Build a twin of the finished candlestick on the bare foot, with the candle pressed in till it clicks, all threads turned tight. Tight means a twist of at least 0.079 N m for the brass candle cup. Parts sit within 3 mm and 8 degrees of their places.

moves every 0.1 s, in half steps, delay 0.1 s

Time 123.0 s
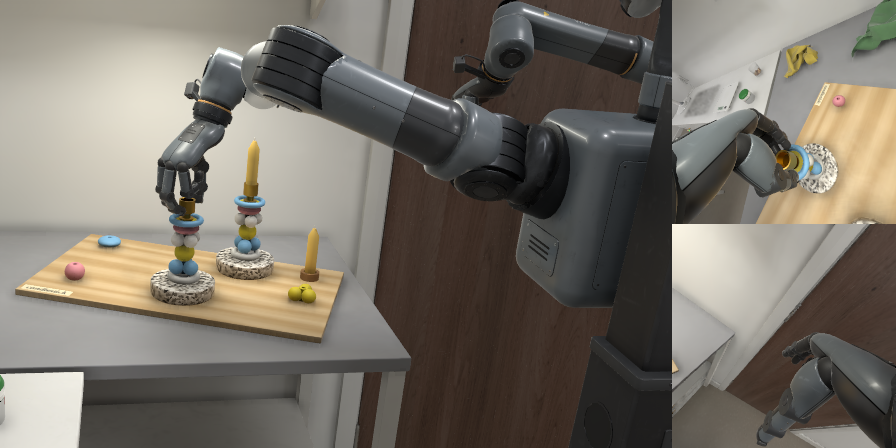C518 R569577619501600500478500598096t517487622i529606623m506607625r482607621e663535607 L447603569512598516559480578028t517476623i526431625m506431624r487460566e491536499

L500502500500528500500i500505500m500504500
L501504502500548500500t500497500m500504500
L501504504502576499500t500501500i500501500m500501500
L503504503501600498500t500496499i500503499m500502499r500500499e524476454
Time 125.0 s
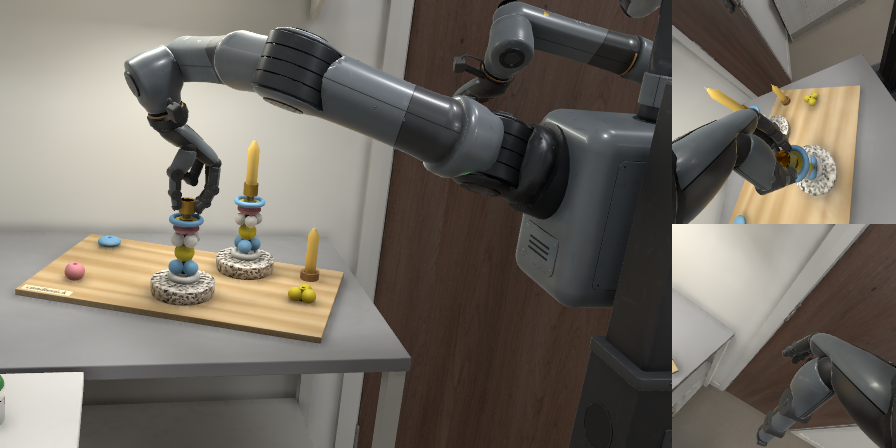C518 R569577620501600500478500598096t517487622i529606623m506607625r482607621e663535607 L447604568482598491413480455021t517473623i525435624m506435624r487458557e490538503

L499500496500612500500
L497500497500612500500e496506538
L497500497500610500500
L497500497501612502500
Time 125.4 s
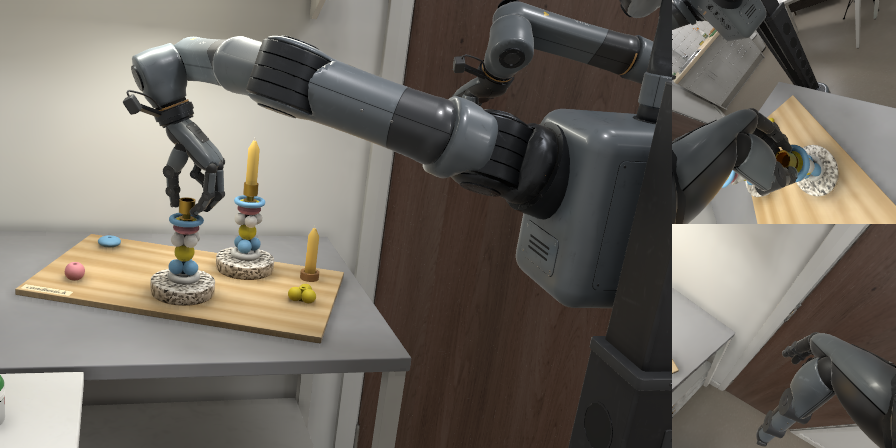C518 R569577619501600500478500598096t517487622i529606623m506607625r482607621e663535607 L447605568483598508409481536021t517472623i525435624m506435624r487458557e488540511

L498500499501596502500
L498500499499550502500
L498500501499514502500
L500500500
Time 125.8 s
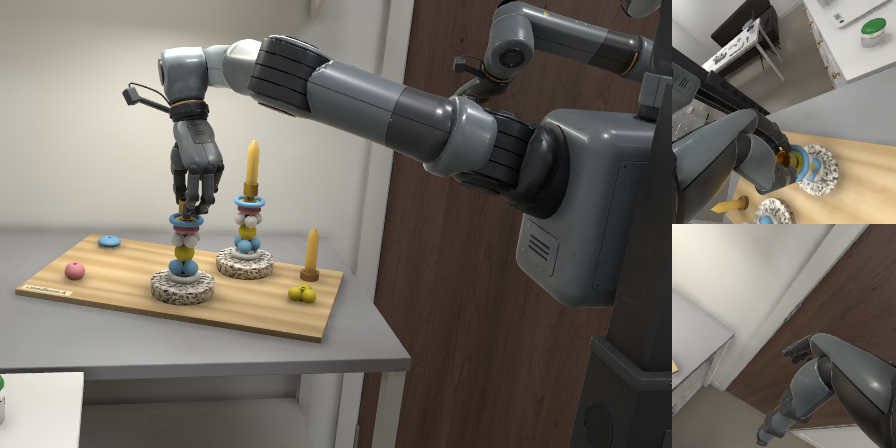C518 R569577619501600500478500598096t517487622i529606623m506607625r482607621e663535607 L447605568488598516441481578021t517473623i525435624m506435624r487458557e488540511

hold
Lt500495499i500503500m500502500
Lt500499500i500501500m500501500
L499498498500496500500t500501500i500499500m500499500
L499496498500490500500t500501500i500498500m500498500
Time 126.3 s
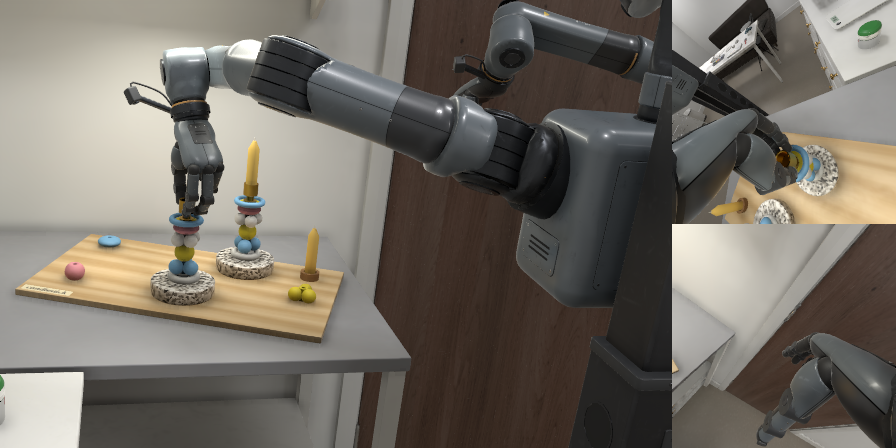C518 R569577619501600500478500598096t517487622i529606623m506607625r482607621e663535607 L447604568488598515441480578022t517473623i525435625m506435624r487458557e488540511

L500494500500470500500t500502500i500498500m500498500
L502496499500434500500t500502500i500497500m500497500
L504500501501406502500t500504500i501495500m500495500r500501503
L502500501501394502500t500504500i500495500r500501505
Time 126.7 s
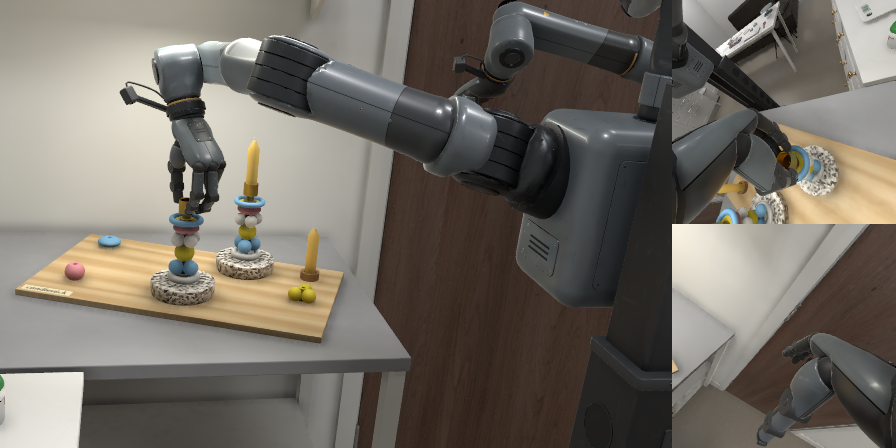C518 R569577619501600500478500598096t517487622i529606623m506607625r482607621e663535607 L447604568483598510417480552028t517476623i525432625m506432624r487458557e488540511

L502498501500392500500r500501505
L503498503500392500500i500498500m500498500r500501506
L501498504500392500500
L501500502500392500500r500500503
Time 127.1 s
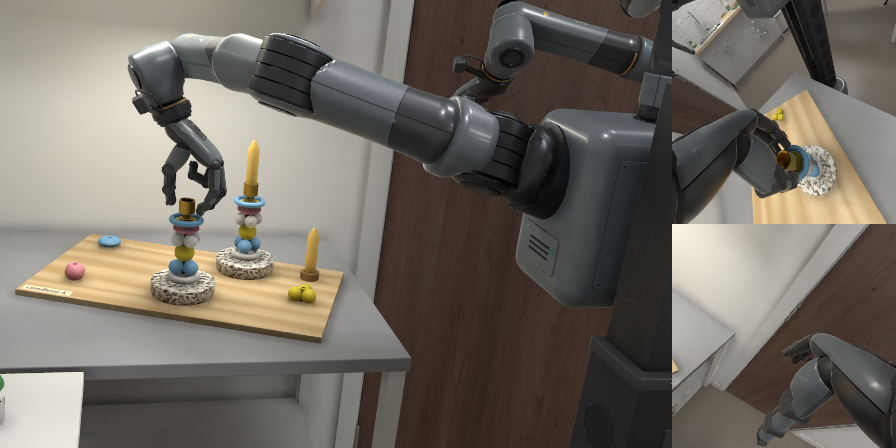C518 R569577619501600500478500598096t517487622i529606623m506607625r482607621e663535607 L447604568480598496403480484035t517479623i526428625m506428624r487459563e489539506

L501500502500392500500r500500502
L501500504500392500500e520484440
L499498504501392502500
L499500502501392502500
